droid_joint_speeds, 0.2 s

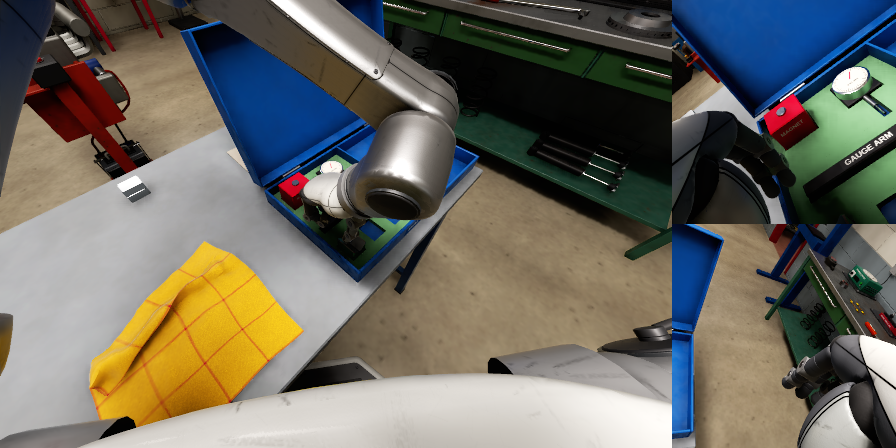R joints 11 114 22 86 -70 86 -172, 467 -488 1218, 0 0 -100, 100 0 0, 104, tips 9 -10 133, 25 112 135, 7 113 135, -11 113 131. L joints 121 19 -93 115 -87 93 -27, 388 -46 904, 0 0 -100, -79 -61 0, 48, tips 13 -18 134, 26 -83 135, 6 -83 135, -11 -44 71. Torso joints 582. Base. Head -8 54. Camera 126 -14 1271, 58 -8 -81, -14 -99 0

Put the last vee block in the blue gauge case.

[0.00, -0.01, 0.00, 0.00, -0.01, 0.01, 0.00, 0.00, 0.000, 0.000, 0.000, 0.000, 0.000, 0.000, 0.000, 0.000, 0.000, 0.000, 0.000, 0.000, 0.02, -0.10, 0.03, -0.08, 0.04, 0.02, 0.02, 0.54, 0.000, 0.000, 0.000, 0.000, 0.000, 0.000, 0.000, 0.000, 0.000, 0.000, 0.000, 0.000, 0.000, 0.000, 0.000, 0.00, 0.00, 0.00]
